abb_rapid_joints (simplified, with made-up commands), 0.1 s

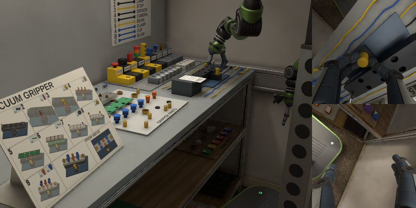R joints 14 -34 74 14 -48 16, 147 -236 720, 44 -24 -87, 64 -60 49, 126, tips 0 -75 146, 12 74 147, -12 74 147. L joints -44 15 72 -35 -93 -79, 451 -66 929, -4 -7 -100, 55 83 -8, 15, tips 0 16 145, 12 -17 146, -12 -15 146. Torso joints 823. Base. Camera -642 1526 1440, 65 -67 -35, -71 -70 1
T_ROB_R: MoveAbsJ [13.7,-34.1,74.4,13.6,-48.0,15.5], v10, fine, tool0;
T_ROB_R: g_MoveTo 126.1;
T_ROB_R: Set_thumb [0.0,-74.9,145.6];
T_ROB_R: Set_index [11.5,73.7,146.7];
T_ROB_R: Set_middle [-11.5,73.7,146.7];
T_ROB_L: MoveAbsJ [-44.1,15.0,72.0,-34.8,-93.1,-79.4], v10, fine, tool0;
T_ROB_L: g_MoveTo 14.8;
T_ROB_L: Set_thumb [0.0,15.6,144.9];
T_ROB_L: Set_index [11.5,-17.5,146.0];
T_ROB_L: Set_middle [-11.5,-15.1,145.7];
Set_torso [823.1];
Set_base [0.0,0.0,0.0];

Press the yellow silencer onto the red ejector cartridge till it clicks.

T_ROB_R: MoveAbsJ [13.7,-34.1,74.5,13.6,-48.1,15.5], v10, fine, tool0;
T_ROB_R: Set_thumb [0.0,-74.8,145.6];
T_ROB_R: Set_index [11.5,73.6,146.8];
T_ROB_R: Set_middle [-11.5,73.6,146.8];
T_ROB_L: MoveAbsJ [-44.0,15.0,72.2,-34.9,-93.3,-79.4], v20, fine, tool0;
T_ROB_L: g_MoveTo 1.2;
T_ROB_L: Set_thumb [0.0,16.2,145.0];
T_ROB_L: Set_index [11.5,-18.4,146.0];
T_ROB_L: Set_middle [-11.5,-15.8,145.7];
Set_base [0.1,0.1,0.0];
